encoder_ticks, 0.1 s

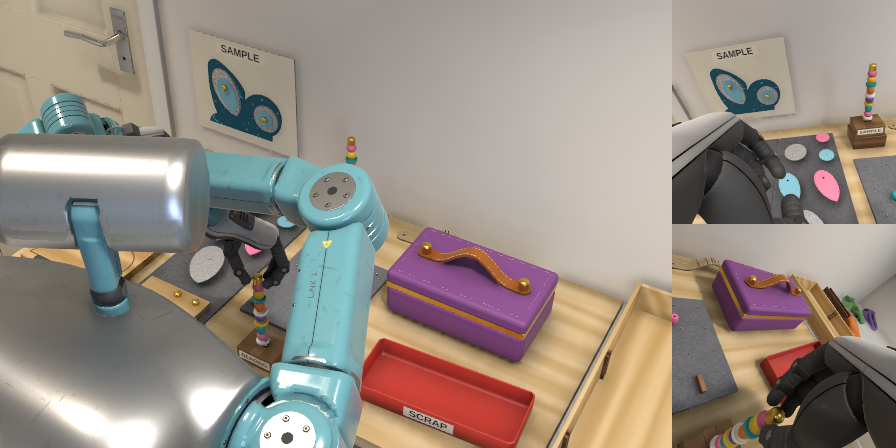R joints 120 -16 -99 83 95 -113 154, 426 61 175, 0 0 -100, 50 -87 0, 17, tips 14 31 124, 24 62 125, 6 63 125. L joints 48 60 -12 127 62 -86 72, 512 281 220, 18 -47 -87, -94 -35 0, 10, tips 18 -29 106, 18 -65 108, 6 -44 74. Torso joints 227. Base. Camera -341 -551 1026, 68 41 -61, 52 -85 0
3419,1871,926,2994,3124,764,3796,17,14,31,124,24,62,125,6,63,125,2600,2736,1909,3497,2749,1065,2870,10,18,-29,106,18,-65,108,6,-44,74,227,0,0,2048

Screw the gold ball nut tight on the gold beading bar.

3423,1884,929,3028,3101,780,3761,17,15,32,124,24,63,125,6,64,126,2600,2735,1909,3497,2749,1065,2870,10,18,-29,107,18,-65,107,6,-44,74,227,0,0,2048
